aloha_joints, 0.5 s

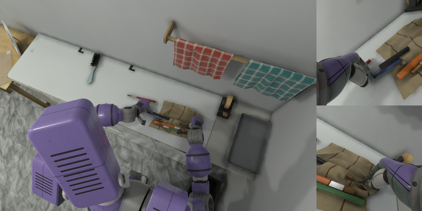R joints 26 26 -22 105 16 -65 31, 474 -160 811, 0 14 -99, 100 -1 0, 0, tips 16 45 124, 23 52 126, 4 45 123, -13 46 121. L joints 60 44 -76 110 16 -65 70, 457 125 821, 1 0 -100, -100 7 -1, 0, tips 16 -42 123, 21 -54 125, 4 -54 125, -13 -49 122. Torso joints 484. Base. Camera 144 -190 1965, 30 21 -93, 39 -92 -8
[1.048, 0.774, -1.323, 1.915, 0.271, -1.142, 1.227, 0.00, 0.016, -0.042, 0.123, 0.021, -0.054, 0.125, 0.004, -0.054, 0.125, -0.013, -0.049, 0.122, 0.456, 0.450, -0.388, 1.832, 0.275, -1.127, 0.547, 0.00, 0.016, 0.045, 0.124, 0.023, 0.052, 0.126, 0.004, 0.045, 0.123, -0.013, 0.046, 0.121, 0.484, 0.000, 0.000, 0.000]

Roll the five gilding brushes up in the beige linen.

[1.044, 0.808, -1.315, 1.915, 0.283, -1.114, 1.213, 0.00, 0.016, -0.056, 0.117, 0.021, -0.047, 0.122, 0.004, -0.049, 0.123, -0.013, -0.050, 0.122, 0.454, 0.449, -0.389, 1.822, 0.274, -1.122, 0.546, 0.00, 0.017, 0.058, 0.119, 0.021, 0.041, 0.122, 0.004, 0.045, 0.124, -0.013, 0.047, 0.121, 0.484, 0.000, 0.000, 0.000]
